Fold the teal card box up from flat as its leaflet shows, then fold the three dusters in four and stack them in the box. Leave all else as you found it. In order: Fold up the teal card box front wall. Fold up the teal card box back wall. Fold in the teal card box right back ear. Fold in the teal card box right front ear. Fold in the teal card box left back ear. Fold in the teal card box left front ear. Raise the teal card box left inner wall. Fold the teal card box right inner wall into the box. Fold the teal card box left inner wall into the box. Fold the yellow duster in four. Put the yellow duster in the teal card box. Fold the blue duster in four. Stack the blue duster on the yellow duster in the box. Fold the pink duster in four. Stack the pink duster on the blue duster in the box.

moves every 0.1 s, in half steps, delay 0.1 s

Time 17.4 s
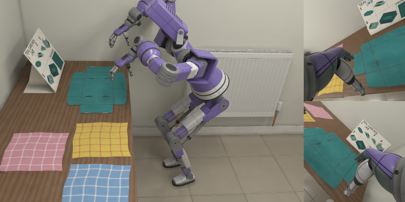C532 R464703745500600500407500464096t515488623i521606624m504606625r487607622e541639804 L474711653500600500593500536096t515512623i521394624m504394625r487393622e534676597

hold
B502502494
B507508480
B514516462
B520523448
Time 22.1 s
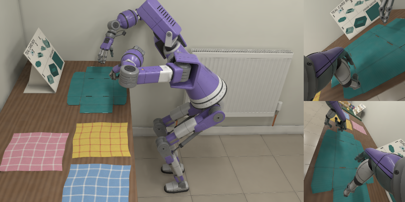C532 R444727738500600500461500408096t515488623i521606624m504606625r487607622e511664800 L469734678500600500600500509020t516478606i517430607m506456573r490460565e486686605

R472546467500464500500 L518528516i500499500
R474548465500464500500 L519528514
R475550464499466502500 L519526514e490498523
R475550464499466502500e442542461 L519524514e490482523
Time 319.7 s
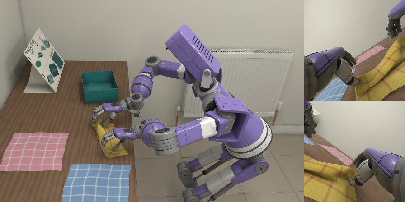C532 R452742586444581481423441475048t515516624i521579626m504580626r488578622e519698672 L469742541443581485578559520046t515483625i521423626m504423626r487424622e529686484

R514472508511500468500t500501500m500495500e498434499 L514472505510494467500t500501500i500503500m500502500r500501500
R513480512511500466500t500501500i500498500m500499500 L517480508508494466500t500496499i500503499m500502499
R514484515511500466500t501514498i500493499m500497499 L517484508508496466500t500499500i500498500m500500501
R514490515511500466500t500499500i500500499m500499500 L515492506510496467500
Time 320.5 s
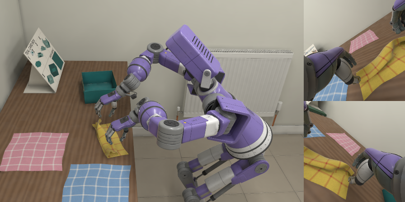C532 R458736591484599495406483469039t515520624i521574625m504574625r488575622e519680670 L477737543485599495594516530039t515480624i521426625m504426626r487426622e532678483

R508512506507500480500 L506512502506498482500
R506508502504500488500 L503506500504500491500
hold
L500500500500500500500
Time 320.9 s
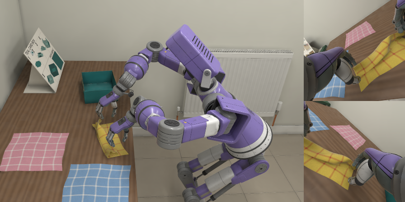C532 R461739592499600500405499468040t515520624i521574625m504574625r488575622e518678667 L479739544499600500595501531039t515480624i521426625m504426625r487426622e532678482

hold
Rt500503500i500498500m500497500r500497500 L502502501t500498500i500502500m500502500r500504500
R501506498i500499500m500499500r500495500 L506504502t500495500i500505500m500504500r500506500
R504512498500502500500t501513498i500494499m500496499 L512508504500498500500m500504500r500506500
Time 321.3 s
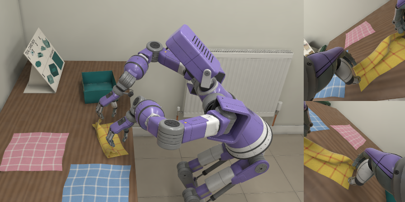C532 R461739592499600500405499468039t515520624i521574625m504574625r488574622e518678667 L479739544499600500595501531039t515480624i521427625m504426625r487426622e532678483

R506522499500504500500t500502500i500497500m500497500 L518516506t500496500i500505500m500504500r500506500
R507526500499504502500t500508498i500495499m500496499 L521522508500496500500t500497500i500505500m500504500
R508530499499504502500t499496501i500501501m500499500 L520526507t500497500m500504500
R506530499i500501501 L515528506497496500500t500496500m500504500
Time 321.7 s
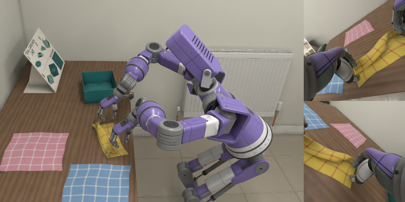C532 R462743592499600499404499471025t515529623i521568624m504569625r488570622e517680667 L483743545499600500594501534026t515474624i521434625m504432625r487435622e531680483

R503530500500504500500 L510532503497496500500t500493499i499504499m500501500
R503530500 L506534502500496500500t500499500i499500500m500501500e492512507
R503526500500502500500 L502528501t500496499i500502500m500501500
R502518501e498500496 L500520500500498500500t500502501i500498501
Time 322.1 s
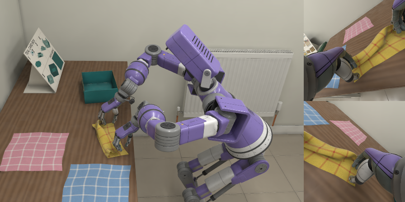C532 R463749592499600499404498473030t515524624i521570626m504569625r488570622e517683667 L485748546499600499593501536019t515469624i521437625m504435625r487435622e530682485

Re500494497
R500502500 L500504500
hold
hold
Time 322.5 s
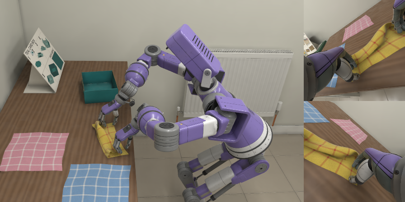C532 R463751592499600499404499473031t515524624i521570626m504569625r488570622e516683666 L485751546499600499593501537021t515471625i521435626m504436625r487435622e529683485

hold
R500502500 L500502500
R500506500 L500506500
R500508500 L500508500
R500508500 L500508500
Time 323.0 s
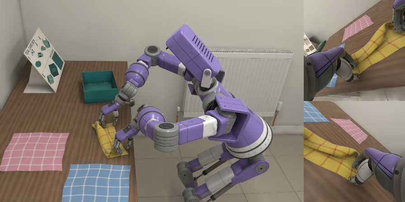C532 R463752592499600499404499473031t515524624i521570626m504569625r488570622e516684666 L485752546499600499593502536021t515471625i521435626m504436625r487435622e529684485

R500508500 L500510500
R500506500 L500510500
R500508500 L500510500
Li501500500
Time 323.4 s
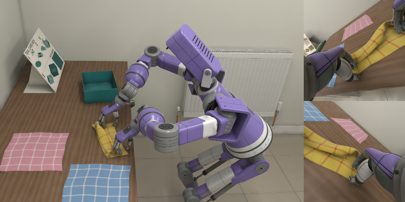C532 R463753592498600499404498473030t514524624i521570626m504569625r488570622e516684666 L485753546498600499593502537021t515471625i520435626m504436625r487435622e529684485

hold
R497508500 Lm500499500
Rt501499501
hold
Lt500500499i500500499
R499508502501502498500t502499500
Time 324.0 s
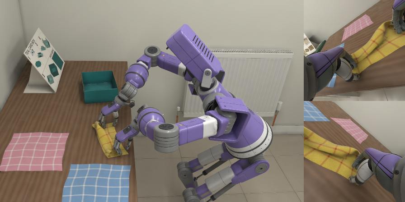C532 R463753592499600499404499473031t514524625i521570626m504569625r488570622e516684666 L485753546499600499593502537021t515471625i521436626m504435625r487435622e529684485

R499508502502502497500 L500508500
R500508500501500498500 L498506499500500497500
Lt500499501i500500501m500500501
L500508500
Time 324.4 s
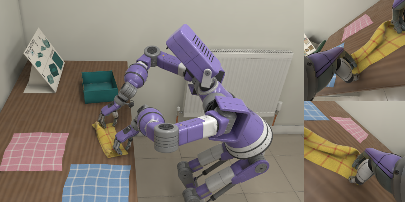C532 R463753592500600500404500474031t515523624i521570626m504569625r488570622e516684666 L485753546499600499593501537021t515472624i521435625m504435625r487435622e529684485

L501508498500500500500i500499501
hold
hold
Rt501502501i500497500m500498501r500497500 Lt500496500i500502500m500503500r500504500
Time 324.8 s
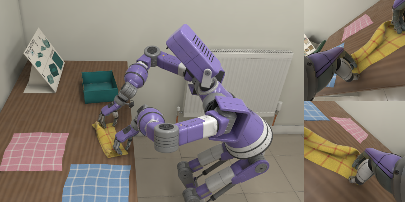C532 R463753592500600500404500473031t515523624i521570626m504569625r488570622e516684666 L485753546499600499593501537020t515471625i521436625m504436625r487435622e529684485

Rt500505500i500494500m500496501r500495500 Lt500494500i500505500m500505500r500506500
R500508500501500498500m500495500r500495500 Lm500505500r500506499
Rt501507500i500494500m500494500r500495500 L498508499t500493500i500505500m500505500r500506499
Ri500494500m500495500r500495500 Lt500492499i500505500m500505500r500506500
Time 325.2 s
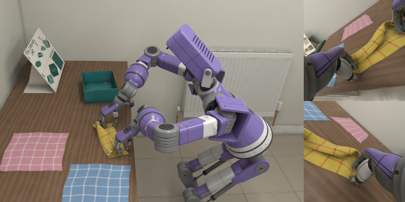C532 R463753592500600500404500473023t514526625i521565626m504565625r488565622e516684665 L485753546499600499593501536014t515469625i521440625m504440625r487441622e529684485

Rt500505500i500494500m500495500r500495500 Lt500491499i500506500m500505500
Rt500507499i500493499m500495500r500495500 Lt500490499i500506500m500505500r500505500
Rt500508499i500493499m500495500r500495500 Lt500492499i500507499m500506499r500506500
Ri500493500m500495500r500495500 L501508498t500490499i500507499m500506500r500506500
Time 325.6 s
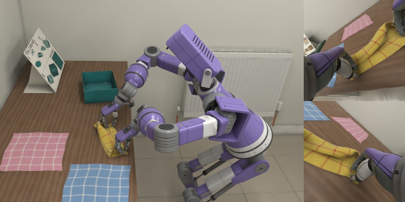C532 R463753592500600501404500473010t514532625i521557626m504557625r488558622e516684665 L485753546499600499593501537002t515463626i521446626m504447625r487449622e529684485

Rt501506500m500495500r500495500 Lt500490499i500507498m500505500
Rt501506500i500493499m500495500r500495500 Lm500504500
Rt501505500i500492498m500495500r500495500 Lt501489496i499505498
Rt500507499m500495499r500495500 Lt503475491i498513495m500507497
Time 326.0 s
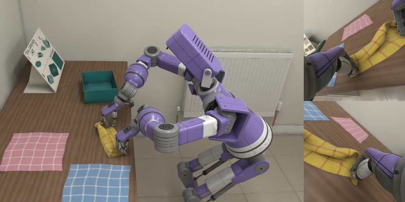C532 R463753592500600500404500473000t515536625i521551626m504552626r488552622e516684665 L485753546499600499593501536000t514459626i522450625m504452626r487453622e529684485

Rt500507500m500494500r500495500 Lt504465484i497519491m501509495
Rt502515495i499493497m500497498 Lt505464482i497521489m501510494
Rt503527488i498486493m500494496 L498506499t505466483
Rt505535482i497481491m501491495
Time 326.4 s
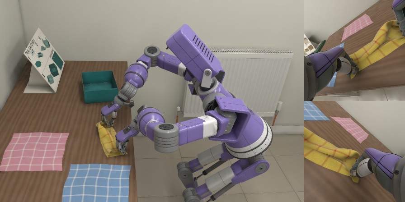C532 R463753592500600501404501473000t514543624i521548625m504548624r488547622e516684665 L485753546499600499593501536000t515453624i522450626m506454625r487453622e529684485

hold
Lt504467483
hold
Rt504531484
R502502501 L498502499
R502498501 L498496499501500498500
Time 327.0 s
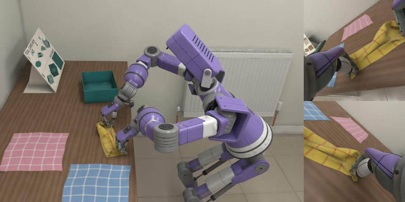C532 R463753592500600501404500473000t515544624i522547625m507547625r488547622e516684665 L485753546499600499593501536000t515453624i522449626m507454625r487453622e529684485

R500490500 L498486499501502498500
R501480498 L500478500
R503476500497500500500 L502476501501502498500
R503476500 L500476500
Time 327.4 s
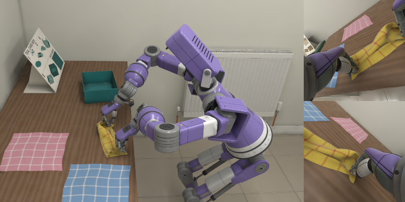C532 R463751592500600501404501473000t515544624i522548625m507547625r488547622e516683666 L485750546500600500593500536000t515453624i522449626m507454625r487453622e530683484

R503478500 L499476502500502500500
R503478500500502500500 L497476500500504500500t500504500i499501499m497496500r500496500
R504478501 L498478499i500501500m497495501
R506478502500502500500t501506498i498499499m497501499r500504500 L497476500500504500500t499505500i500501500r500497500
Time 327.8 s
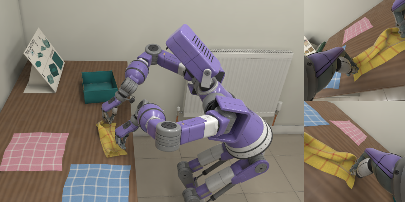C532 R464745592500600499403500474000t515544624i522548625m507547625r488547622e517681667 L484745546501600500594499534000t515454624i522447626m505453624r487451622e531680483

R506478502 L497476500t500499498i500505498m499497501
R506478502500502500500t501505498 L496476499500504500500t500501499i499503499m499497501
R508478503501504498500t502516493i499491496m499497498 L494478498t500500499
R508480503t502510496i500494498m499498499 L493478500500502500500t500499499i499503499
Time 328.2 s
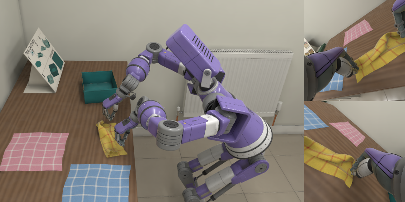C532 R465741592500600499403500476000t514544624i521551625m504549625r488550622e518679668 L484740546500600500595499531000t515456623i522448626m503451624r487449622e532678483

R506484502t501501499i500498499m499501500 L494480501500502500500
R503488502i500499500m500501501 L496486499e504488498
R502492501 Le503490500
Re501492498 Lm500501500
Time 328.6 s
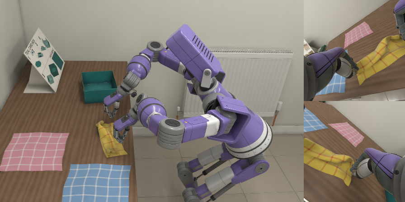C532 R466738593501600500403501477000t513544623i522551626m503550625r488551622e519678668 L483736546500600500595499530000t514456623i522449626m503450625r487449622e532677483

hold
hold
R500510500499500502500 L499510502
R500520500499498502500t501501499 L499520502
